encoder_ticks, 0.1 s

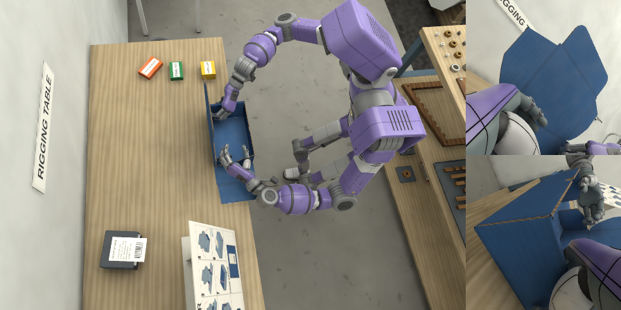R joints 69 48 -54 110 57 -46 -53, 554 -112 890, 66 -6 -75, 2 100 -6, 23, tips 15 31 122, 21 71 125, 4 67 125, -13 65 122. L joints 32 20 -3 96 109 -51 -9, 501 86 943, -1 -99 -10, -96 4 -29, 51, tips 21 -17 125, 21 -83 125, 4 -83 125, -8 -86 122. Torso joints 424. Base. Camera 647 596 2108, -10 -38 -92, -99 12 6
2833,2595,1431,3295,2692,1523,1447,23,15,31,122,21,71,125,4,67,125,-13,65,122,2408,2276,2017,3140,3291,1473,1946,51,21,-17,125,21,-83,125,4,-83,125,-8,-86,122,424,0,0,2048

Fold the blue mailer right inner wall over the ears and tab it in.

2833,2595,1432,3297,2690,1523,1448,7,16,37,120,21,63,124,4,62,124,-13,65,122,2408,2274,2019,3141,3290,1472,1946,57,15,-11,124,21,-83,125,5,-83,125,-12,-85,122,423,0,0,2048
